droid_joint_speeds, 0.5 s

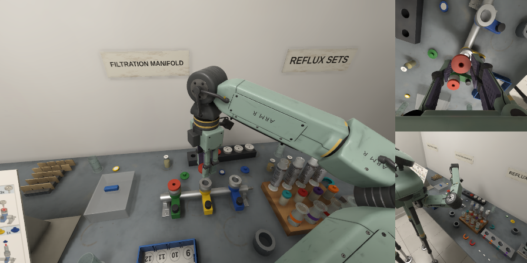R joints 76 109 -61 121 -59 103 119, 571 -56 1012, 2 0 -100, -91 -42 -1, 38. Torso joints 605. Base. Camera 244 -7 1354, 83 -7 -55, -8 -100 0

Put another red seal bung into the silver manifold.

[0.05, -0.03, 0.00, 0.09, 0.00, -0.02, 0.02, 0.75, 0.000, 0.000, 0.000, 0.000]
